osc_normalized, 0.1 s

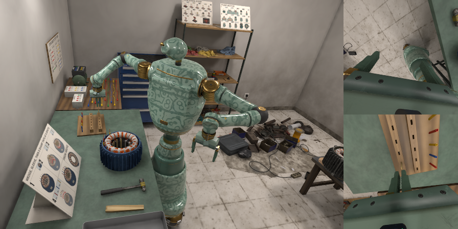R 170 -576 943, 0 1 -100, 74 -67 -1, 7. L 338 358 1040, 0 -1 -100, 0 -100 1, 110. Base. Camera 1245 585 1772, -78 -38 -49, -49 86 11

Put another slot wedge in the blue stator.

[-0.001, -0.007, -0.018, 0.000, 0.000, 0.000, 0.85, 0.000, 0.000, 0.000, 0.000, 0.000, 0.000, -1.00, 0.000, 0.000, 0.000]
